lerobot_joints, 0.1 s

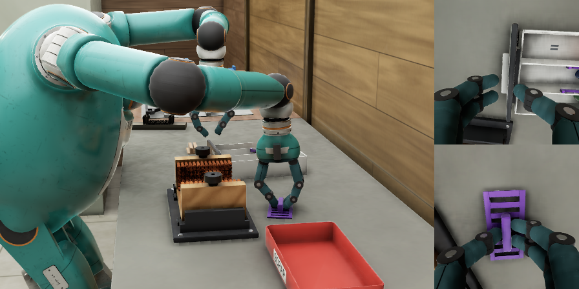R joints 74 75 -63 109 -100 80 -114, 470 -295 22, 6 -3 -100, 97 -24 6, 9, tips 0 -14 146, 12 13 147, -12 12 147. L joints 105 39 -75 116 -87 87 105, 356 0 110, -1 0 -100, 100 10 -1, 18, tips 0 17 144, 12 -18 146, -12 -18 146. Torso joints 445. Base. Camera 198 -1494 473, 11 96 -26, 99 -12 -1
{"right_j1.pos": 73.6, "right_j2.pos": 75.2, "right_j3.pos": -63.2, "right_j4.pos": 109.1, "right_j5.pos": -99.7, "right_j6.pos": 79.8, "right_j7.pos": -114.4, "right_grip.pos": 7, "right_thumb_x.pos": 0.0, "right_thumb_y.pos": -13.6, "right_thumb_z.pos": 145.9, "right_index_x.pos": 11.5, "right_index_y.pos": 13.1, "right_index_z.pos": 146.7, "right_middle_x.pos": -11.5, "right_middle_y.pos": 12.1, "right_middle_z.pos": 147.4, "left_j1.pos": 105.0, "left_j2.pos": 39.1, "left_j3.pos": -74.8, "left_j4.pos": 115.9, "left_j5.pos": -86.7, "left_j6.pos": 87.2, "left_j7.pos": 104.6, "left_grip.pos": 14, "left_thumb_x.pos": 0.0, "left_thumb_y.pos": 17.3, "left_thumb_z.pos": 143.7, "left_index_x.pos": 11.5, "left_index_y.pos": -17.8, "left_index_z.pos": 146.1, "left_middle_x.pos": -11.5, "left_middle_y.pos": -17.7, "left_middle_z.pos": 146.0, "t1.pos": 445.5, "forward.pos": 0.0, "left.pos": 0.0, "turn_left.pos": 0.0}

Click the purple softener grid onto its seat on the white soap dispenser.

{"right_j1.pos": 73.6, "right_j2.pos": 75.2, "right_j3.pos": -63.3, "right_j4.pos": 109.1, "right_j5.pos": -99.8, "right_j6.pos": 79.7, "right_j7.pos": -114.4, "right_grip.pos": 0, "right_thumb_x.pos": 0.0, "right_thumb_y.pos": -10.2, "right_thumb_z.pos": 144.4, "right_index_x.pos": 11.5, "right_index_y.pos": 9.4, "right_index_z.pos": 146.6, "right_middle_x.pos": -11.5, "right_middle_y.pos": 8.6, "right_middle_z.pos": 145.4, "left_j1.pos": 105.1, "left_j2.pos": 44.0, "left_j3.pos": -73.0, "left_j4.pos": 123.5, "left_j5.pos": -84.5, "left_j6.pos": 87.9, "left_j7.pos": 107.6, "left_grip.pos": 35, "left_thumb_x.pos": 0.0, "left_thumb_y.pos": 30.8, "left_thumb_z.pos": 145.4, "left_index_x.pos": 11.5, "left_index_y.pos": -29.8, "left_index_z.pos": 147.1, "left_middle_x.pos": -11.5, "left_middle_y.pos": -29.8, "left_middle_z.pos": 147.0, "t1.pos": 445.5, "forward.pos": -0.1, "left.pos": 0.1, "turn_left.pos": 0.0}
